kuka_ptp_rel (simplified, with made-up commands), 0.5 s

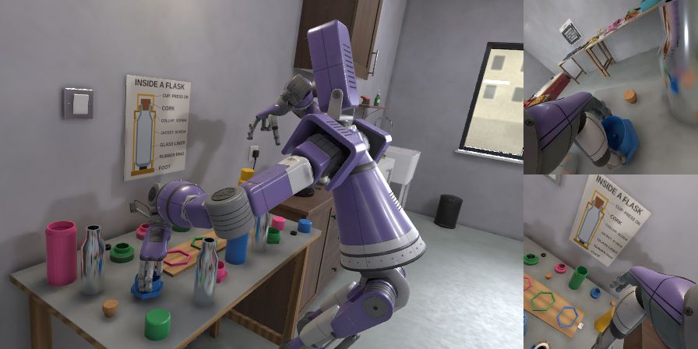R joints 135 22 -67 130 -93 113 -77, 355 -4 396, 0 0 -100, 100 0 0, 96, tips 15 -12 123, 24 105 124, 6 106 125, -10 40 66. L joints 52 67 -40 96 49 -112 147, 365 494 50, 0 0 -100, 63 -77 0, 58, tips 15 -11 125, 23 -84 125, 6 -84 125, -10 -40 61. Torso joints 432. Base. Camera -246 1052 571, 47 -85 -24, -85 -51 13

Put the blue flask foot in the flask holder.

R: PTP_REL {A1 -0.17, A2 0.00, A3 -0.14, A4 0.08, A5 -0.13, A6 -0.07, A7 0.06}
L: PTP_REL {A1 22.20, A2 -3.33, A3 -28.04, A4 13.56, A5 5.65, A6 -2.78, A7 10.04}
L: GRIP(43.2)
L: SET_ring({ring_x 0.0, ring_y -1.0, ring_z -4.2})
SET_torso({t1 0.9})
